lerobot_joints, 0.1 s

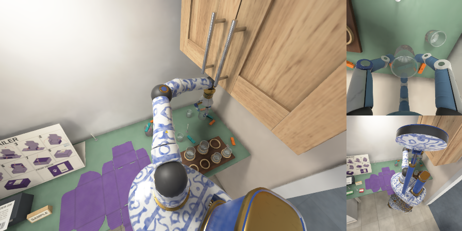R joints 40 75 -76 81 74 78 -66, 171 -539 903, 0 -1 -100, 62 -78 1, 52, tips 0 -34 146, 30 18 147, -29 16 146. Torso joints 572. Base. Head -54 50. Camera -15 88 1592, 38 -52 -77, -81 -59 0
{"j1.pos": 40.2, "j2.pos": 75.5, "j3.pos": -75.6, "j4.pos": 81.2, "j5.pos": 73.5, "j6.pos": 78.3, "j7.pos": -66.4, "grip.pos": 37, "thumb_x.pos": 0.0, "thumb_y.pos": -33.8, "thumb_z.pos": 146.4, "index_x.pos": 29.7, "index_y.pos": 17.9, "index_z.pos": 146.5, "middle_x.pos": -29.1, "middle_y.pos": 16.4, "middle_z.pos": 146.3, "t1.pos": 572.2, "forward.pos": 0.0, "left.pos": 0.0, "turn_left.pos": 0.0, "pan.pos": -54.0, "tilt.pos": 50.0}

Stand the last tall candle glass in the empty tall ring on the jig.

{"j1.pos": 38.9, "j2.pos": 73.2, "j3.pos": -76.7, "j4.pos": 94.4, "j5.pos": 73.7, "j6.pos": 76.0, "j7.pos": -77.7, "grip.pos": 26, "thumb_x.pos": 0.0, "thumb_y.pos": -21.4, "thumb_z.pos": 142.8, "index_x.pos": 15.2, "index_y.pos": 8.3, "index_z.pos": 141.2, "middle_x.pos": -16.6, "middle_y.pos": 9.1, "middle_z.pos": 142.0, "t1.pos": 572.9, "forward.pos": 0.0, "left.pos": 0.0, "turn_left.pos": 0.0, "pan.pos": -54.0, "tilt.pos": 50.0}
